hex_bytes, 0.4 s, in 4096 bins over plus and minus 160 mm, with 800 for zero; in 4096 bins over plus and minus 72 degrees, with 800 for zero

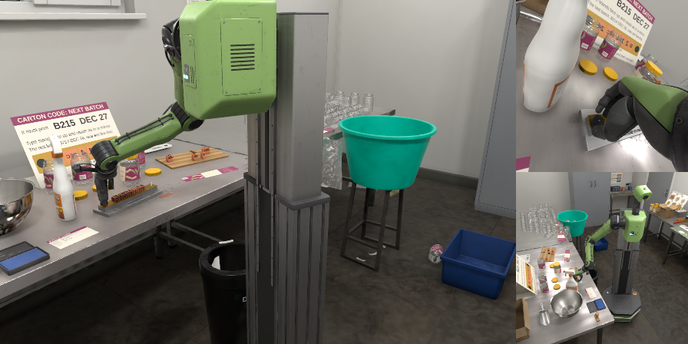R -520 563 1335, -6 100 5, -37 -7 93, 23, tips 15 27 125, 24 65 125, 6 65 125, -10 42 56. Base. Camera 614, 0 33 94, 100 1 0

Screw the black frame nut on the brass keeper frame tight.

8047FF80A842819335C2F800800800800800800800800800800800800800800800
